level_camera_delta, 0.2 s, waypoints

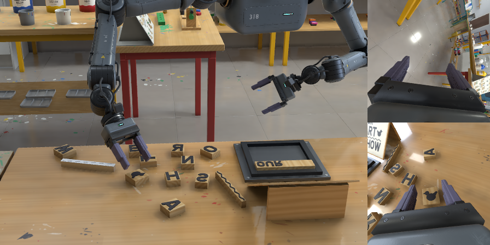R -140 689 1278, 50 62 -61, -77 0 -64, 63. L 285 718 1810, -87 49 8, -33 -70 63, 94. Base. Camera 760, 0 41 91, 100 1 0

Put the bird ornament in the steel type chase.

R501511502 L500501500 B500500500
